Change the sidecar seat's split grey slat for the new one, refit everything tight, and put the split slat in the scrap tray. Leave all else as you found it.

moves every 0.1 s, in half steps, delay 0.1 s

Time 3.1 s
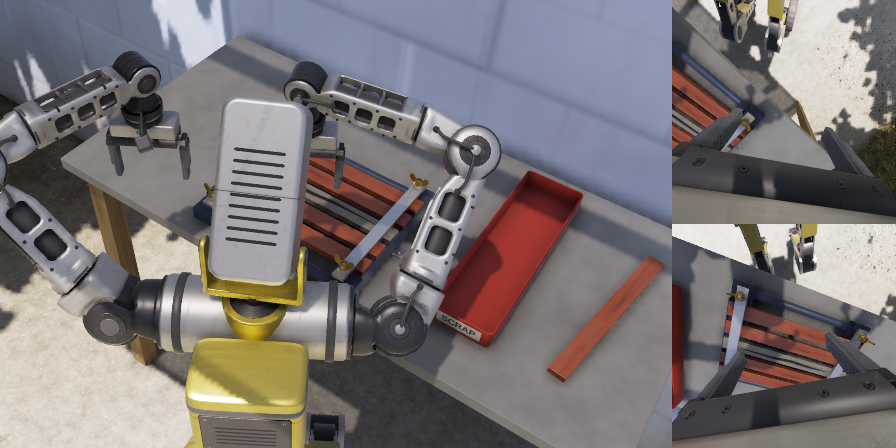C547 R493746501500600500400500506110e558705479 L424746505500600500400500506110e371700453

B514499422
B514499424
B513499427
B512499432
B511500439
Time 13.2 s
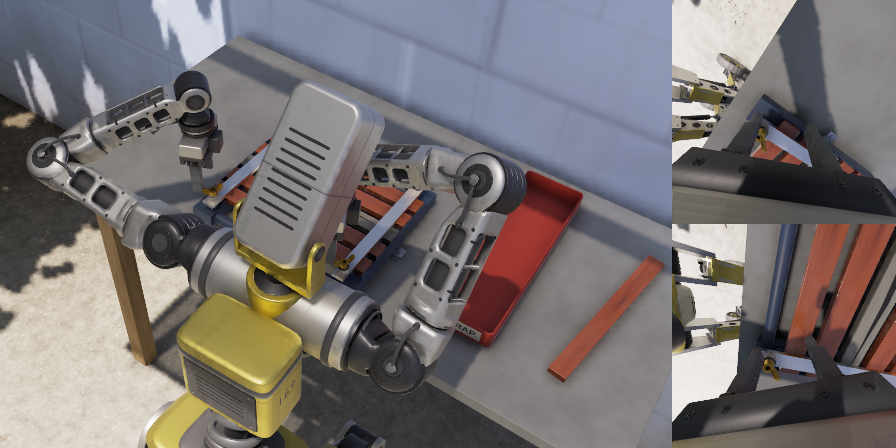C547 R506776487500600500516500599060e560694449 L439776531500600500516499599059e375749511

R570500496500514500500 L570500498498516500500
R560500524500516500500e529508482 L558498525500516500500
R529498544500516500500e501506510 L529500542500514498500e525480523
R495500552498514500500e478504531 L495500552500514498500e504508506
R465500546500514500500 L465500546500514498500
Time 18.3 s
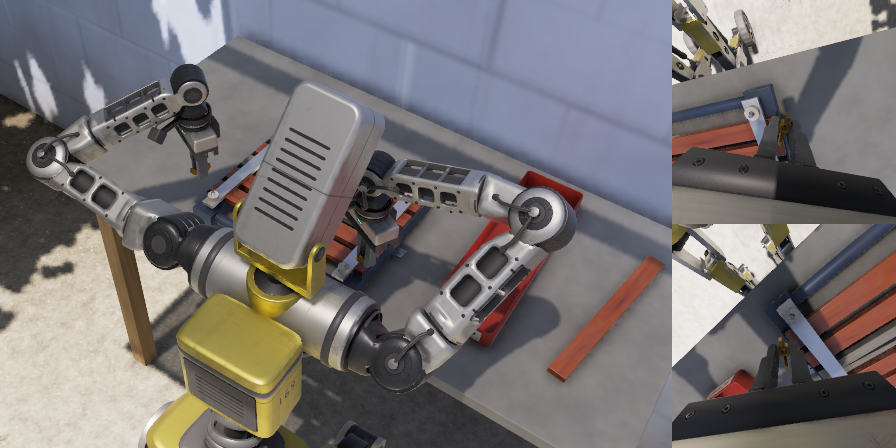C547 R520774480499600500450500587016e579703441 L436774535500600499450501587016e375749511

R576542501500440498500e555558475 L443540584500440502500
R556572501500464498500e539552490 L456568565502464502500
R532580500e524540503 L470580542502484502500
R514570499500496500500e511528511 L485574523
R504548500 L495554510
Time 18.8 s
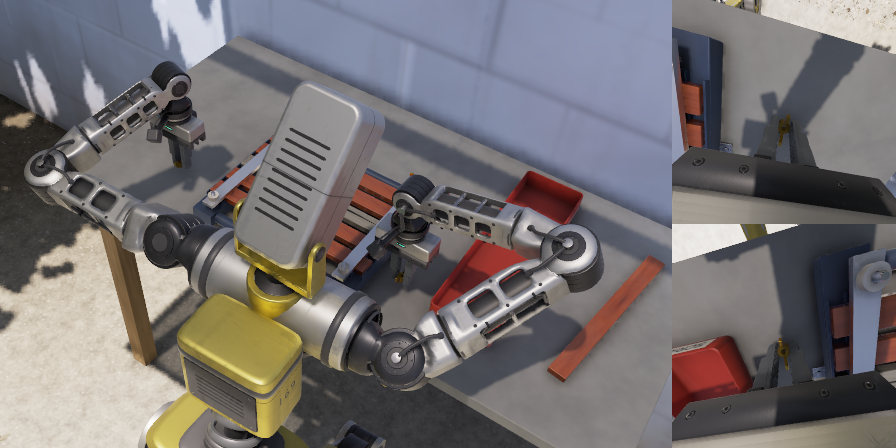C547 R538789480500600500417500556016e593718436 L423789554500600499417500555016e373755508

R500526500 L498530502
R500512500 L500512500
L500504500
R500500500
hold
R500500500500500500524 L500500500500500500524
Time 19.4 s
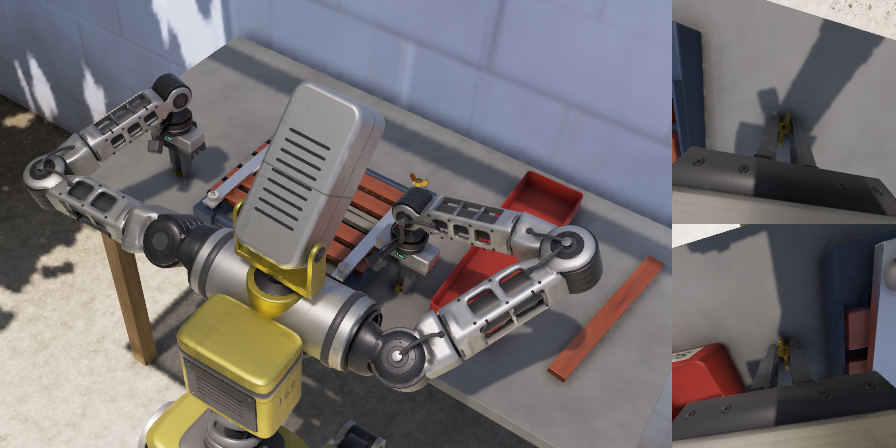C547 R539795480500600500417500556016e594721438 L422794555500600500417500555016e372757506

hold
hold
hold
R500500500
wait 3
Le502512500
hold
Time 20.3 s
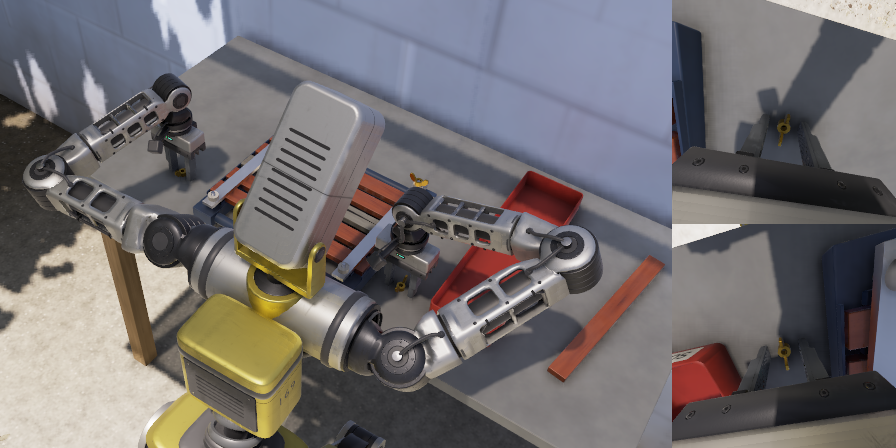C547 R539795480500600500417500556040e594721438 L422795555500600500417500555040e372757506

Le504514504
hold
Le504522502
R500498500 L500498500
R500484500 L502480500
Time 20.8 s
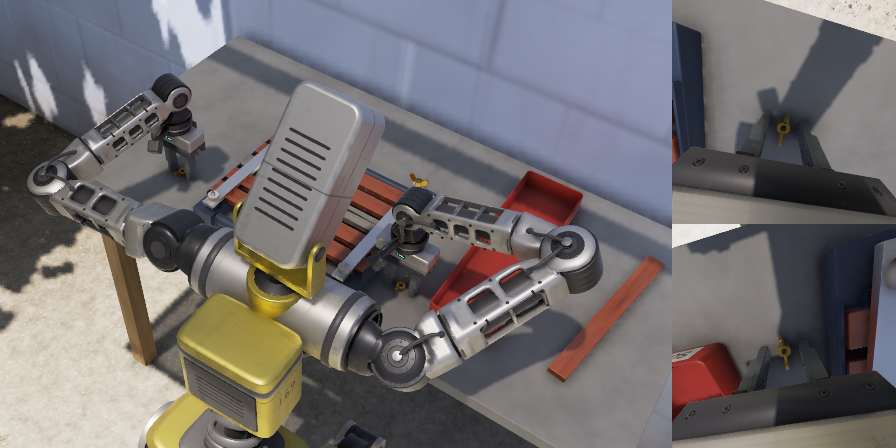C547 R539794480500600500417500556040e594720438 L422794555500600500417500555040e373761507

R500464500 L500458498
R500440500 L500432500
R500428500 L500422500
R494438500 L506434492
R488458499 L511458483
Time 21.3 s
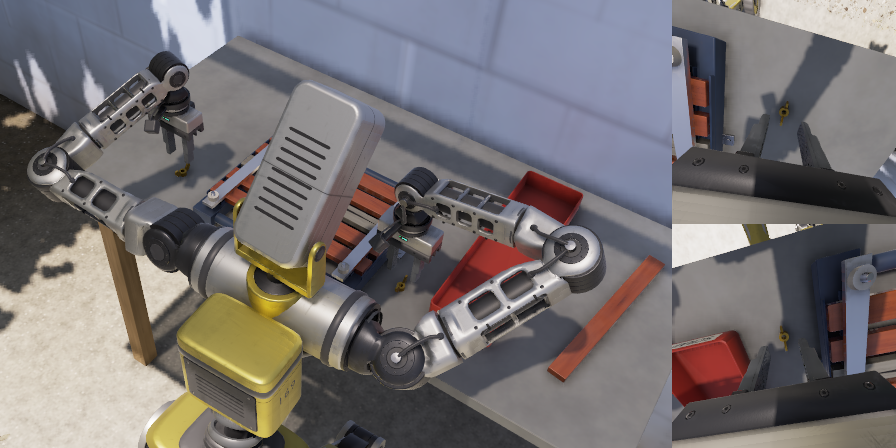C547 R539781480500600500417500556040e593717435 L423780555500600500417500556040e374755509

R486468499e486480499 L515472481
R486470501 L517474479
R482470501500500500504 L519474475500500500504
R448478501 L535484446
R410490499e445464553 L557494414e498474492
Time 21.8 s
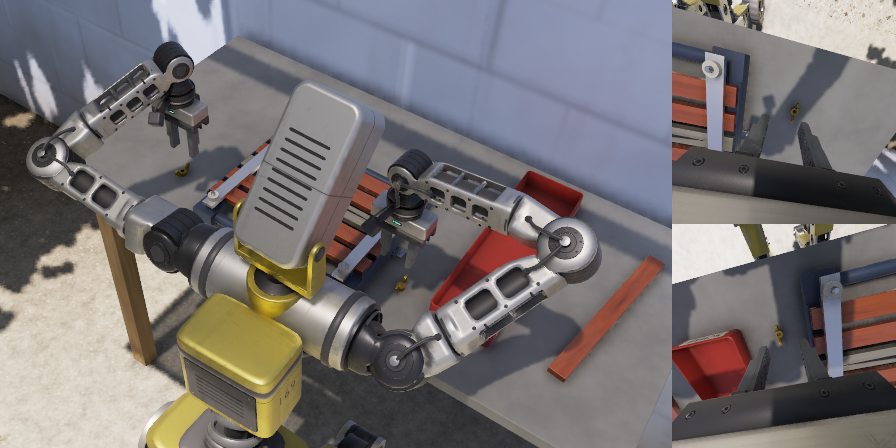C547 R535773480500600500417500556041e590712434 L427772549499600500417499555041e375749511

R392502498e430460564 L566502400e497448486
R398510498e428468562 L573504387
R432530498e451488549 L551526417
R468548502e476506533 L528552462
R492544502 L513550487
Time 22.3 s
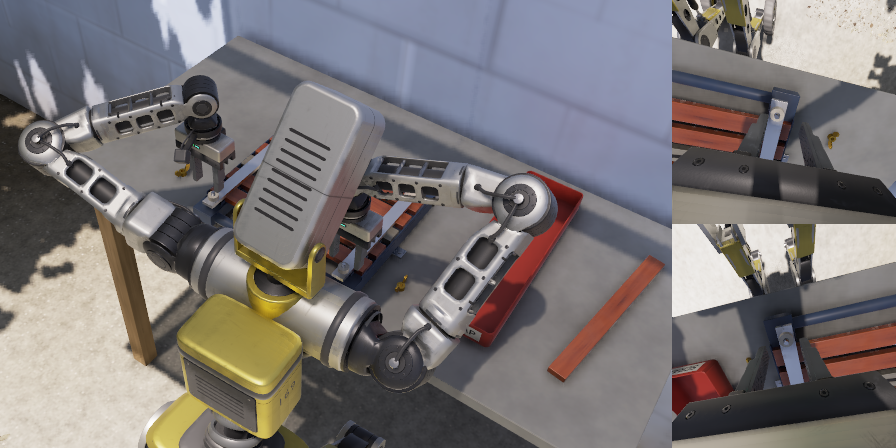C547 R511776480500600500417500556044e574704449 L442775525499600501417498555044e375737508

R498528500500500502460 L506530496498500498460
R500512498500500500460 L500514498500500498460
R502504500500500500466 L500506500500500498463
hold
hold
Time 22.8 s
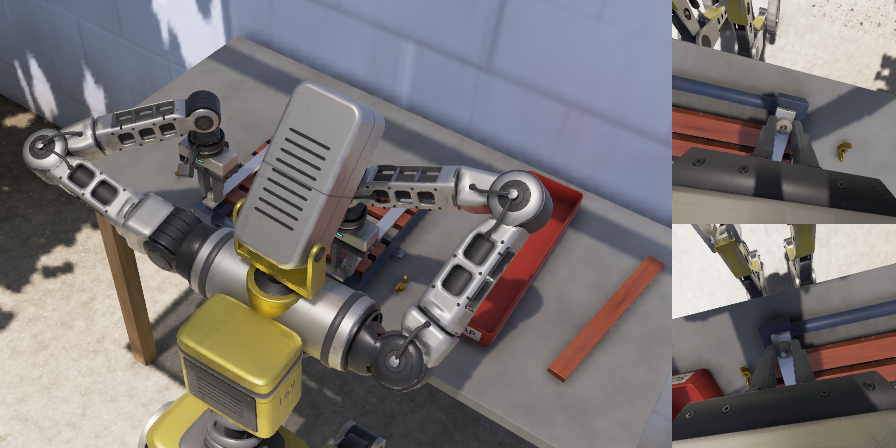C547 R510781480500600500417500556021e573705452 L443781524500600500417500555021e375744509

hold
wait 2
R500482500 L500492500
R502466500500504500500 L500482500
R510464503500522500500 L500470500
R523474509500546500500e502480472 L498466504500504500500
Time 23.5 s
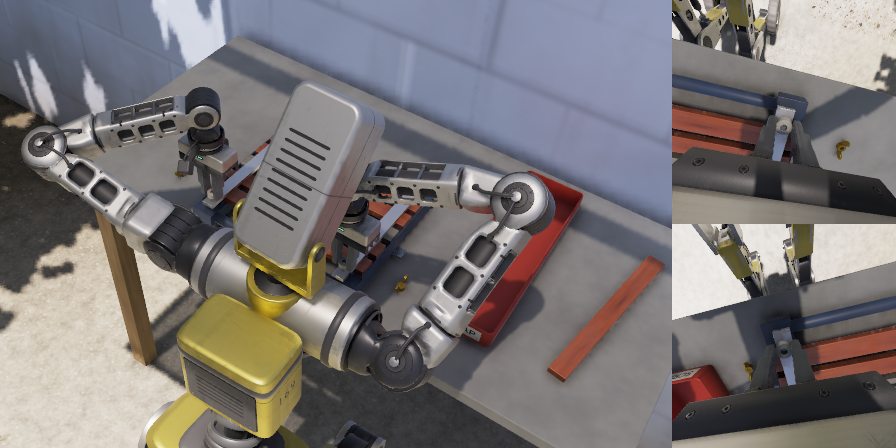C547 R510777480499600500419500558021e574705451 L443779524500600500417500555021e375741509

R535486514500568500500e504480466 L495476520500514500500
R541496516500580500500e506482466 L490488537500526502500
R543500515500586500500e504484468 L487496555500538502500
R543500515500588498500e502484470 L484500567500548500500
R543500515500588498500e498486472 L482502573500552500500
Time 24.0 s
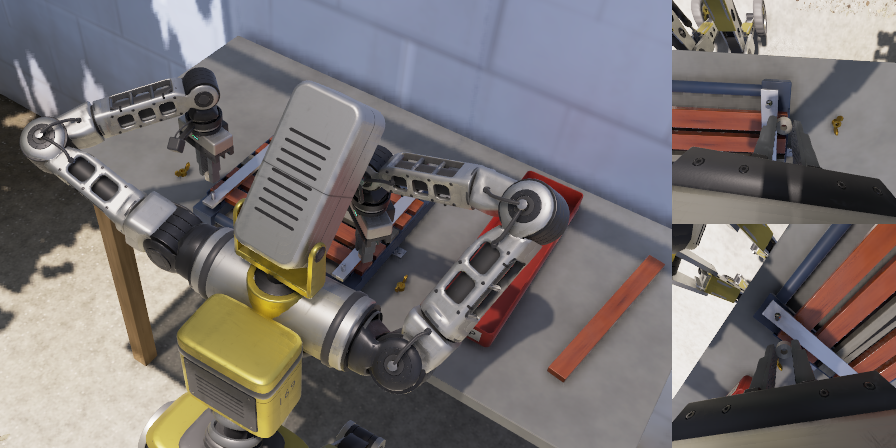C547 R520774484499600500474500597021e575700442 L441774534500600499431500573021e376736508

R543500517500586500500e496484474 L482500575502554500500
R543500517500586500500e497484476 L483500577502556500500
R543500515500588500500e493484478 L483502577502556500500
R543500515500588498500e491484479 L482514571502548500500
R545500515500586498500e501496486 L484528563502536500500
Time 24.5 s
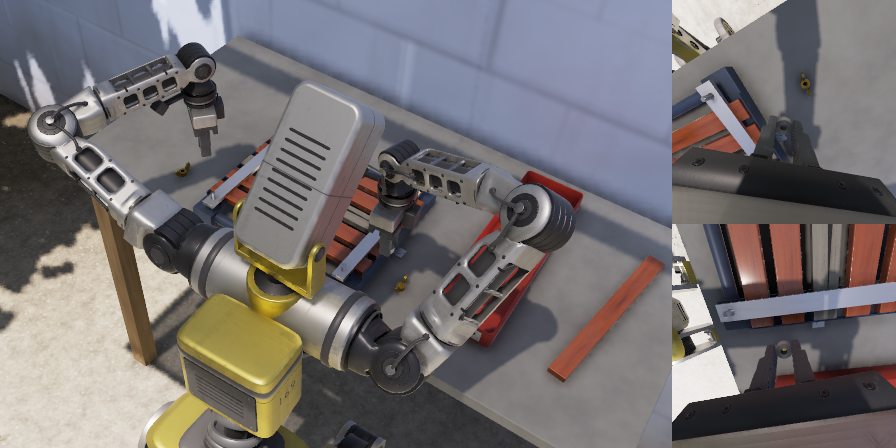C547 R532774488499600500554501584021e575696435 L436775554500600500475500597021e379731511

R545504517500586500500e512506493 L489544551500522500500
R545514517500584500500e522516499 L492556539500510500500
R545540515500570498500e523522511 L493558524
R543566513500552498500e529536520 L495552516
R531576510500528500500e532544526 L498542508
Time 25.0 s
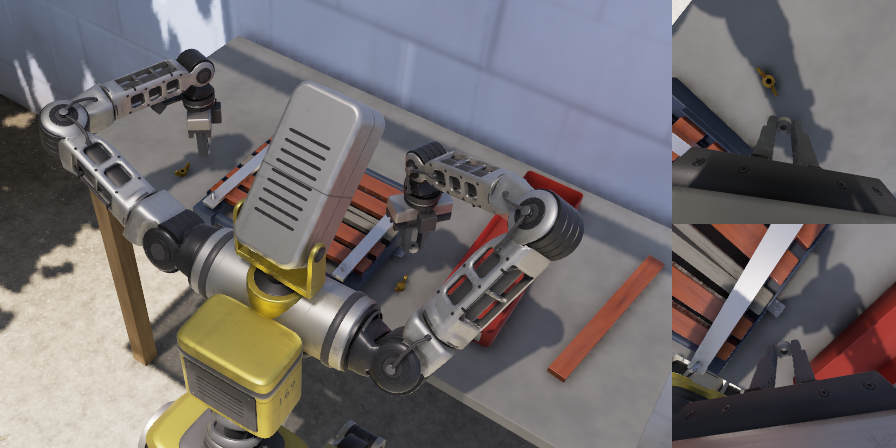C547 R544780493500600500596500527021e578698434 L433788565500600499489501599021e382731515

R516574505e532546528 L500532502
R504552502e521532521 L500520500
R500528502 L502512500
R500512500
R500504500
